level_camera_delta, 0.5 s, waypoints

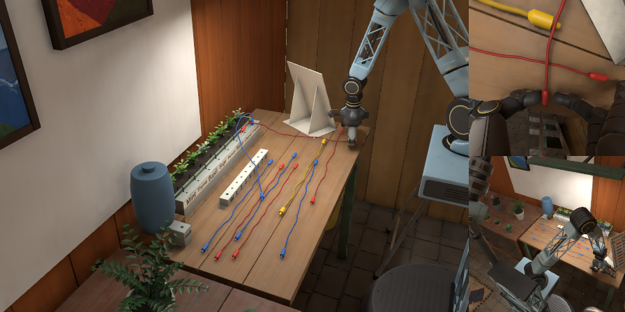R 474 940 1675, 5 100 7, 18 -8 98, 20, tips 0 -23 158, 30 124 157, 0 21 160, -30 125 157. Base. Camera 1750, -2 51 86, 100 3 0

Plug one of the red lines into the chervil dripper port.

R500508500500500500493t500504501i500500500m500496500r500500500 B500500500
